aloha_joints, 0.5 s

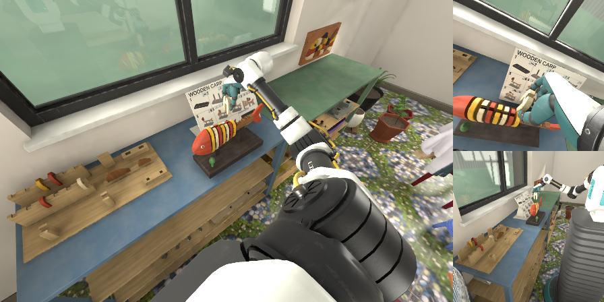R joints 26 53 91 54 -78 20, 520 -504 296, 6 21 -98, 97 -26 0, 27, tips 16 17 124, 15 73 126, 7 45 62, -10 43 56, -22 42 51. Torso joints 440. Base. Head -43 49. Camera 49 -59 740, 48 -44 -76, -68 -73 0
[0.448, 0.932, 1.593, 0.938, -1.354, 0.357, 0.28, 0.016, 0.017, 0.124, 0.015, 0.073, 0.126, 0.007, 0.045, 0.062, -0.010, 0.043, 0.056, -0.022, 0.042, 0.051, 0.440, 0.000, 0.000, 0.000, -0.750, 0.855]

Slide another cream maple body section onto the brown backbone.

[0.379, 0.993, 1.396, 1.183, -1.209, -0.008, 0.13, 0.016, 0.029, 0.122, 0.017, 0.061, 0.123, 0.007, 0.044, 0.063, -0.011, 0.043, 0.056, -0.022, 0.042, 0.051, 0.440, 0.000, 0.000, 0.000, -0.750, 0.855]
